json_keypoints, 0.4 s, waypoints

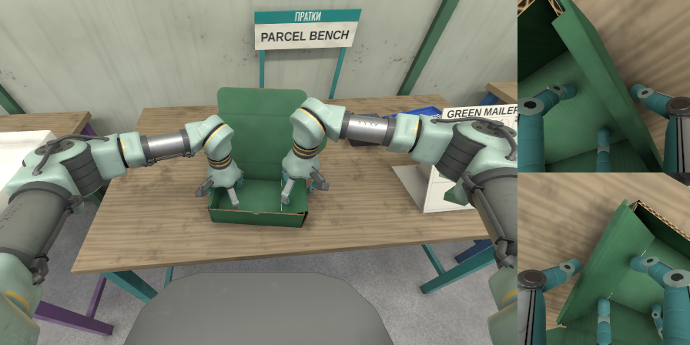R 507 -105 68, 1 4 -100, 7 100 4, 71, tips 0 -41 147, 41 24 146, -36 21 146. L 519 91 16, 0 -5 -100, 6 100 -5, 80, tips 0 48 146, 42 -25 147, -41 -24 146. Base. Head 0 48. Camera 103 -1 590, 67 0 -75, 0 -100 0
{"right": {"points": [506.2, -109.2, 187.5, 503.6, -150.2, 65.8, 510.3, -59.2, 69.3], "thumb": [0.0, -41.1, 146.8], "index": [41.2, 23.8, 146.5], "middle": [-36.4, 21.5, 146.2]}, "left": {"points": [519.8, 97.2, 136.2, 522.4, 140.7, 13.8, 516.2, 41.3, 19.0], "thumb": [0.0, 47.7, 146.5], "index": [41.6, -24.6, 146.5], "middle": [-41.1, -23.9, 146.3]}, "base": [0.0, 0.0, 0.000], "head": [0.000, 0.838]}

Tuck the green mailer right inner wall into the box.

{"right": {"points": [514.5, -95.4, 169.8, 510.3, -147.8, 55.1, 516.3, -70.8, 46.1], "thumb": [0.0, -33.0, 146.8], "index": [34.9, 20.1, 146.5], "middle": [-31.2, 17.7, 147.1]}, "left": {"points": [517.6, 99.2, 125.1, 520.8, 145.2, 2.9, 514.3, 42.4, 7.5], "thumb": [0.0, 48.5, 147.5], "index": [44.6, -22.6, 147.6], "middle": [-43.0, -24.7, 146.6]}, "base": [-0.1, 0.1, 0.000]}
